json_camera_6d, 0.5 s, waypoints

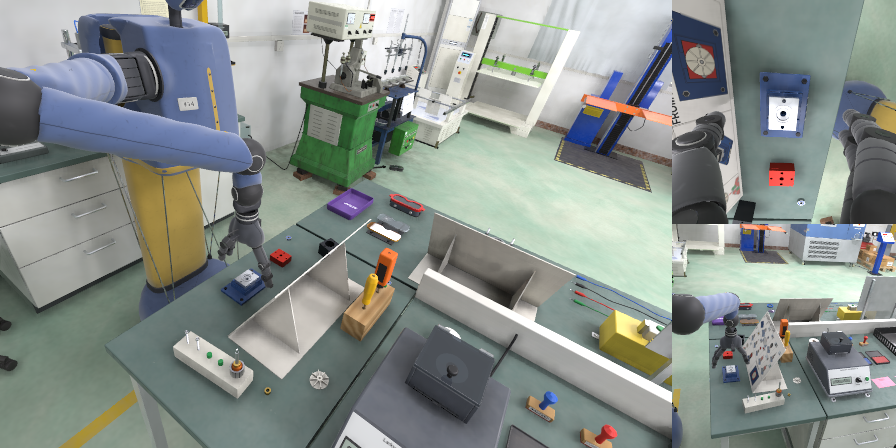R -268 127 1049, -16 80 58, -82 -44 38, 152, tips 0 -91 177, 15 88 179, -15 89 178. Base. Camera 826, 15 -81 -57
{"arm": {"position": [-0.268, 0.127, 1.049], "rotation": [-0.556, 0.411, -0.722, -0.816, -0.436, 0.380], "gripper": 0.152, "thumb": [0.000, -0.091, 0.177], "index": [0.015, 0.088, 0.179], "middle": [-0.015, 0.089, 0.178]}, "base": [0.000, 0.000, 0.000]}

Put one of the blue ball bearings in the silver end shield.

{"arm": {"position": [-0.246, 0.102, 1.074], "rotation": [-0.532, 0.437, -0.725, -0.842, -0.364, 0.398], "gripper": 0.134, "thumb": [0.000, -0.078, 0.177], "index": [0.015, 0.077, 0.179], "middle": [-0.015, 0.077, 0.178]}, "base": [0.000, 0.000, 0.000]}
